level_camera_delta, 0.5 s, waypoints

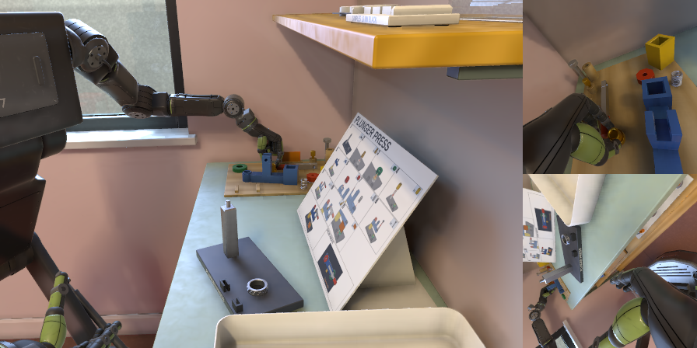R -269 402 499, 6 -17 98, 44 89 13, 96, tips 15 -12 123, 21 106 124, 4 106 125, -13 107 122, -28 104 102. L 21 465 1262, 6 98 -20, -96 0 -29, 6, tips 15 -32 124, 15 -63 125, 7 -44 68, -9 -40 60, -21 -40 55. Base. Camera 504, -1 37 93, 100 3 0

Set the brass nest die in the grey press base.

R500500500 L505457488500500500494t501491498i501510497m500500495r500499497l499499496 B500500500
